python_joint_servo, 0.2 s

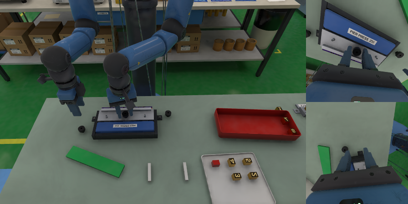R joints 0 -1 109 0 -108 -91, 424 -218 82, 0 0 -100, -100 -2 0, 40. L joints -36 13 88 0 -101 -128, 433 -42 65, 0 0 -100, 27 -96 0, 33. Torso joints 743. Base. Camera 889 68 631, -67 0 -74, 0 100 0
right.servo_j([0.005, -0.020, 1.901, -0.003, -1.878, -1.597])
right.gripper.move(0.040)
left.servo_j([-0.631, 0.231, 1.537, -0.001, -1.769, -2.234])
left.gripper.move(0.033)
torso.move(0.743)
base.move(0.000, 0.000, 0.000)

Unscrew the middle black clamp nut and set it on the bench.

left.servo_j([-0.631, 0.231, 1.537, -0.002, -1.770, -2.418])
left.gripper.move(0.000)
